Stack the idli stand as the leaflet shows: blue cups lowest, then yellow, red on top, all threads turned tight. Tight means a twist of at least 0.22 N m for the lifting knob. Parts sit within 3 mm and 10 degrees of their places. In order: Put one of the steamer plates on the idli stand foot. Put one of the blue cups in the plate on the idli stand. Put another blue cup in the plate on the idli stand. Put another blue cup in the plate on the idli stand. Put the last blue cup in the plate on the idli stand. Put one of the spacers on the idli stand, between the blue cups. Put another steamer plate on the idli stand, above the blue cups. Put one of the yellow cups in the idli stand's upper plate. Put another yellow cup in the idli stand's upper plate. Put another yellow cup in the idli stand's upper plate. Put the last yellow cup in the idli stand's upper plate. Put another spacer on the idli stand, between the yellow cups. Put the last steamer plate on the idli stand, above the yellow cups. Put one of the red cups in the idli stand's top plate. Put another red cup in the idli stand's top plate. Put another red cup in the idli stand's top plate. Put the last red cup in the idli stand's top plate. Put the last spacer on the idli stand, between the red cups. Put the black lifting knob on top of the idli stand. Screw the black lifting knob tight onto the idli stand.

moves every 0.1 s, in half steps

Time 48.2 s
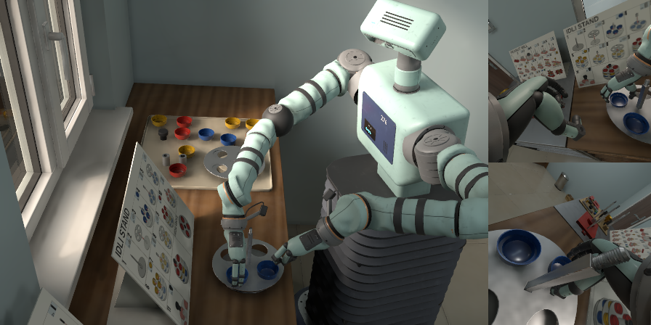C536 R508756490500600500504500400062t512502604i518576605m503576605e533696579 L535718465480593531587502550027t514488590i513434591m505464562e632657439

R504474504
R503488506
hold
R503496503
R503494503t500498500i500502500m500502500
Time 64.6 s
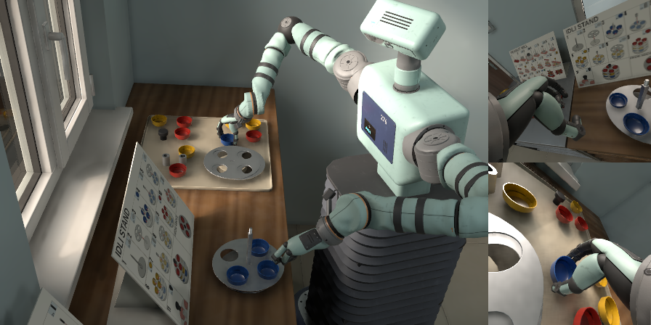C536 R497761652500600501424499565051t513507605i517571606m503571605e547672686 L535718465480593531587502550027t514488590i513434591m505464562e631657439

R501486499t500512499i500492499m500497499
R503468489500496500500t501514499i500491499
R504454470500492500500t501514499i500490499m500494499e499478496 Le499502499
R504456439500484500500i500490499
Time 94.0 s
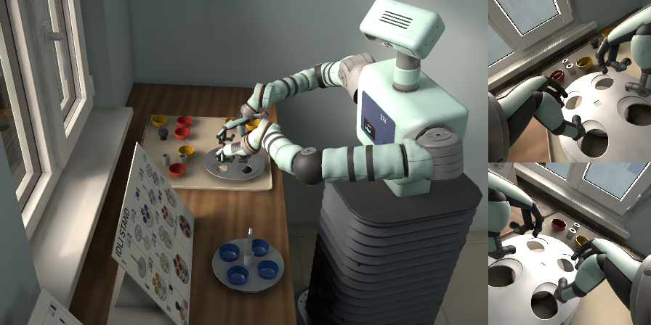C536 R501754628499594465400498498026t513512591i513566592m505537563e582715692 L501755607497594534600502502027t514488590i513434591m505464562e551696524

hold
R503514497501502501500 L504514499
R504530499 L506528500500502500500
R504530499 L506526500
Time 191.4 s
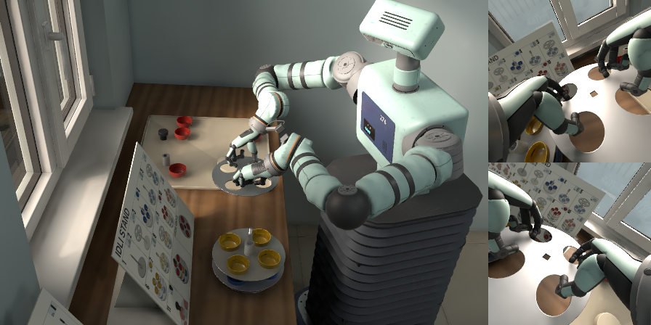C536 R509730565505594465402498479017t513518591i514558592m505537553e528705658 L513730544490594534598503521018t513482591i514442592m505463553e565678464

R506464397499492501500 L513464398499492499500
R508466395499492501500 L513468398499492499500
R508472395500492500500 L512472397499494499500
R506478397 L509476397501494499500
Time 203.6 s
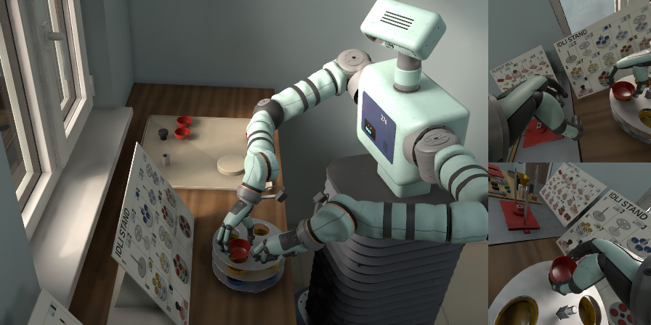C536 R508734490516595474416500446049t513508604i518571605m504570605e527698589 L525711458489594533596502528027t513487591i513434592m506463563e625658438

R501496504t501513499
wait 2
Rt500512499
hold
R503498503t500510499i500494500m500496500
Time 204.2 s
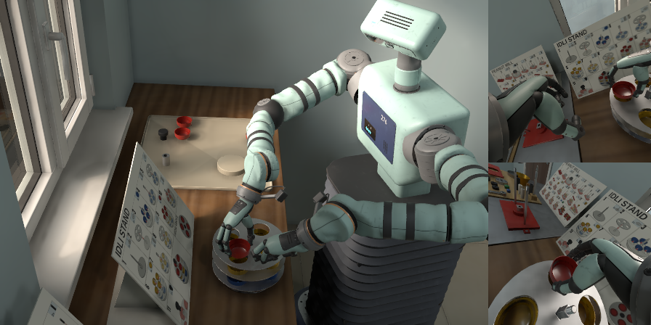C536 R508734490516595474416500446049t513508604i517570605m504570605e527698589 L525711458489594533596502528027t513487591i513434592m506463563e625658438

R503506503504500501500i500495500
R504514501507500501500
R503516500504500501500
R503514500501500501500t500507500i500496500m500497500
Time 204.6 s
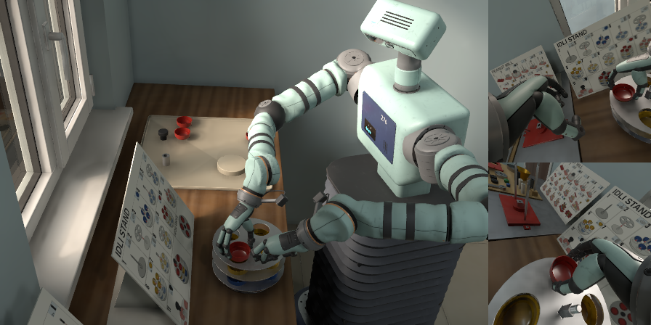C536 R508737490516596477416501446049t513508604i518571605m503571605e528698587 L525711458489594533596502528027t513487591i513434592m506463563e625658438

R503508503t500502500i500499500m500499500
Rt500499500i500501500m500501500
R501498504t500499500
Rt500498500i500502500m500502500e500492497
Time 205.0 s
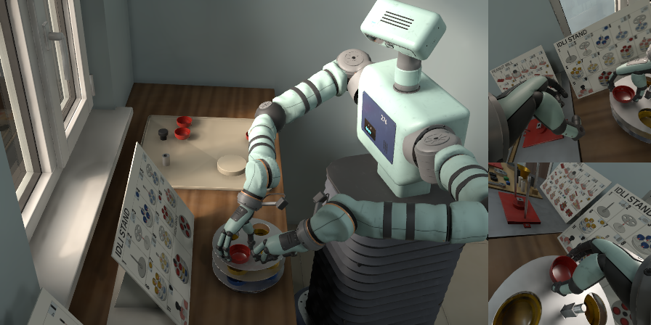C536 R508739490515596478416501446052t513507604i518572605m503572605e528699587 L525711458489594533596502528027t513487591i513434592m506463563e625658438

Rt500498500i500503500m500503500
R501494501t500494500i500506500m500506500
R503480503t500495500i500504500
R503466503
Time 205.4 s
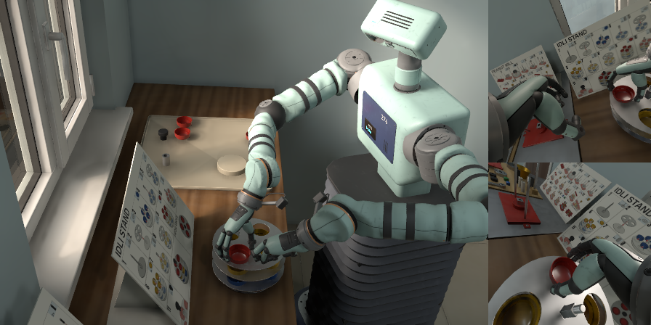C536 R508737490515596478416501446061t513502604i518577605m503577605e528697587 L525711458489594533596502528027t513487591i513434592m506463563e625658438

R503474503t500499500m500501500
hold
hold
hold
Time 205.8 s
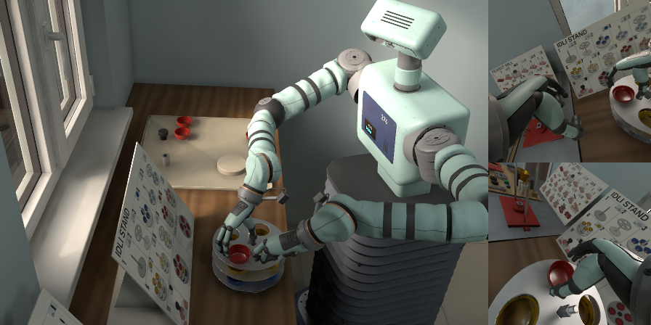C536 R508734490515596478416501446063t513501604i518577605m503578605e527696587 L525711458489594533596502528027t513487591i513434592m506463563e625658438

R500472503
R500444506
R500422514
R495410528t500499500i500502500m500501500
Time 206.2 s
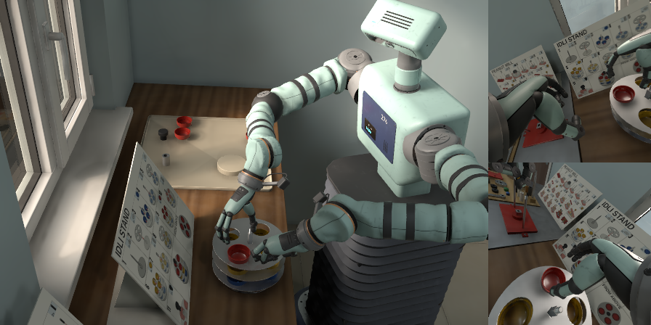C536 R508722491515596477416501446063t513501604i518577605m503578605e526691588 L525711458489594533596502528027t513487591i513434592m506463563e625658438

R486428557501498501500
R480458584503494503500
R474488598506494503500
R473510602506494503500
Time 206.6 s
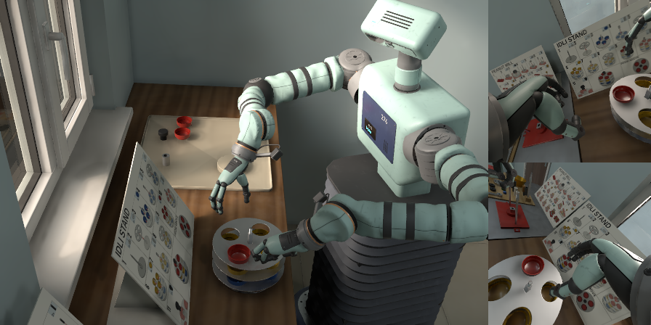C536 R502715509513597480418499443065t513500604i518579605m503578605e519689602 L525711458489594533596502528027t513487591i513434592m506463563e625658438

R473520602504494501500
R475522602504494501500
R475522602504494501500
R473522602506494503500
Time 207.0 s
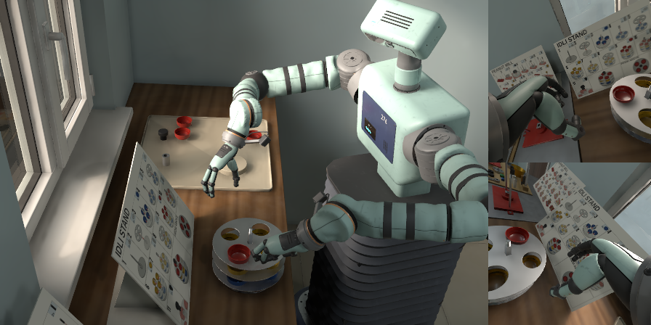C536 R496720531512598483420499440065t513500604i518579605m503578605e517693623 L525711458489594533596502528027t513487591i513434592m506463563e625658438

R473522602506494503500
R474522603504494501500
R473522602504494501500
R473522602504494501500
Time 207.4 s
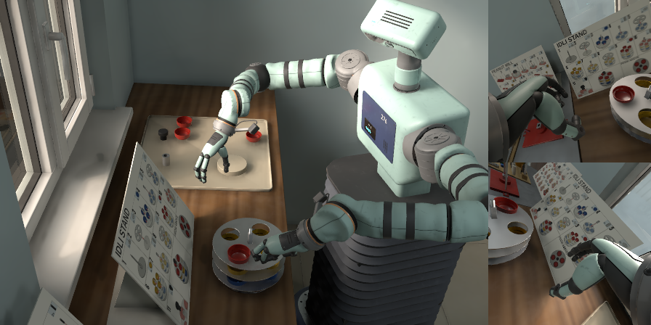C536 R490724550510598486423499437065t513500604i518579605m503578605e520696643 L525711458489594533596502528027t513487591i513434592m506463563e625658438

R474522601504494501500
R474522601504496504500
R474522601504496504500
R474522601504494501500
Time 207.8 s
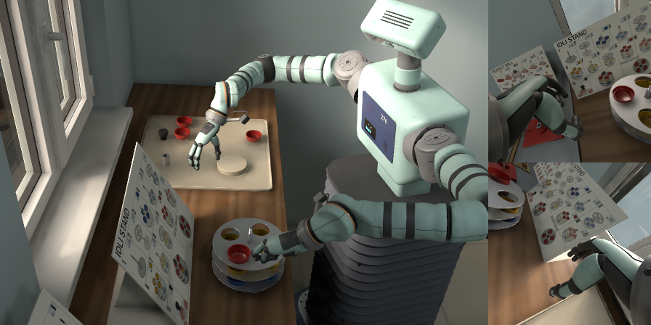C536 R483730574508599489426499433065t513500604i518579605m503578605e527696660 L525711458489594533596502528027t513487591i513434592m506463563e625658438

R474520601504494501500
R474520601503494503500
R475520599504494504500
R474520598504496504500
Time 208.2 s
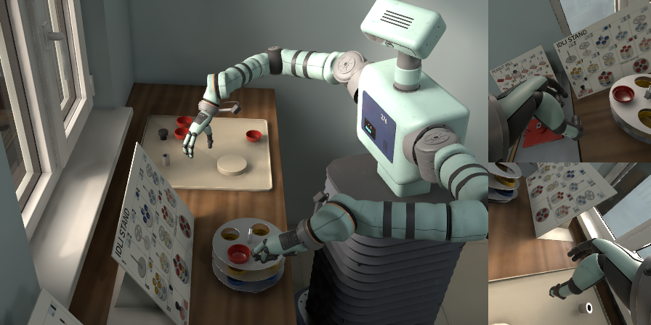C536 R477735594507599492429499430065t513500604i518579605m503578605e535694673 L525710458489594533596502528027t513487591i513434592m506463563e625658438

R474520598503496503500
R474520598504494501500
R475520599506494503500
R474520601504496504500
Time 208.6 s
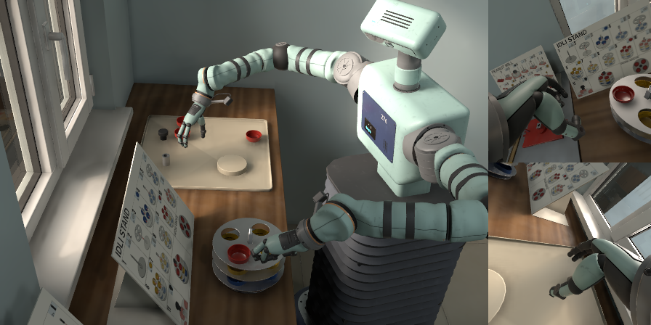C536 R469741618505600495432499427065t513500604i518579605m503578605e541693680 L525710458489594533596502528027t513487591i513434592m506463563e625658438

R474520598504496504500
R474520598504494504500
R474520598504494504500
R474522598506496503500
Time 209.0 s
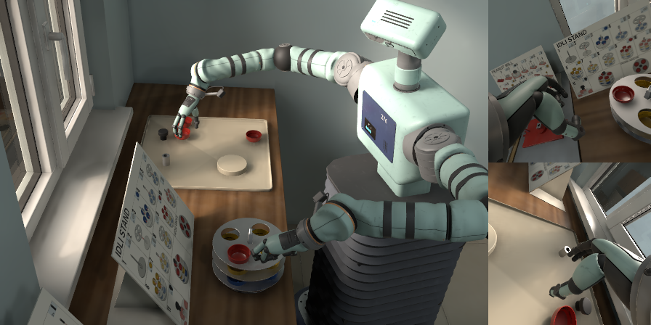C536 R463746640502600497435499424065t513500604i518579605m503578605e544695682 L525710458489594533596502528027t513487591i513434592m506463563e625658438

R475524596506496503500
R477524592503496503500
R482526572503496503500
R489526548506496503500
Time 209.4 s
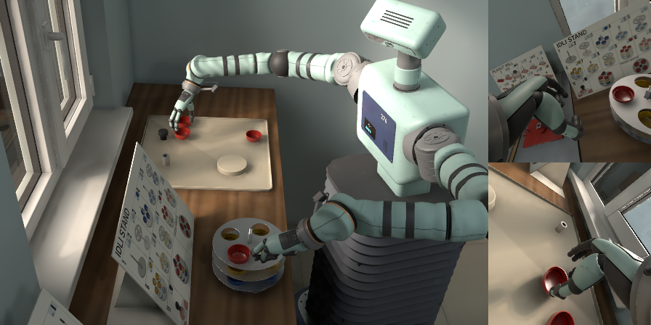C536 R457752658501600498437499422065t513500604i518579605m503578605e542699679 L525710458489594533596502528027t513487591i513434592m506463563e625658438

R495514523
hold
hold
hold
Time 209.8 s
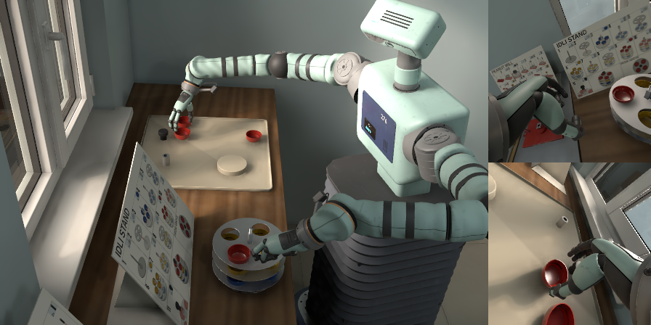C536 R457753660500600500438500422065t513500604i518579605m503578605e541700677 L525710458489594533596502528027t513487591i513434592m506463563e625658438

hold
hold
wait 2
R503498497
hold
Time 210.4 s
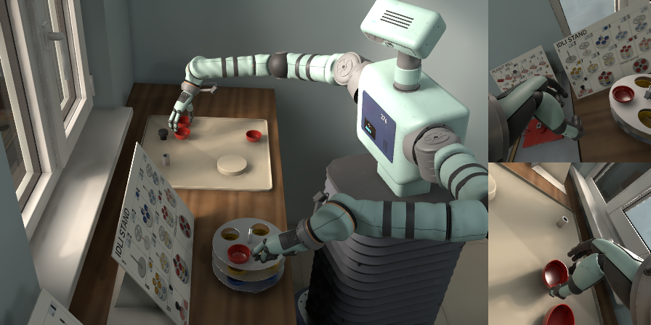C536 R457753659500600500438500422065t513500604i518579605m503578605e541700677 L525710458489594533596502528027t513487591i513434592m506463563e625658438

hold
R501496499
hold
R503504500
R503520500
R501528499
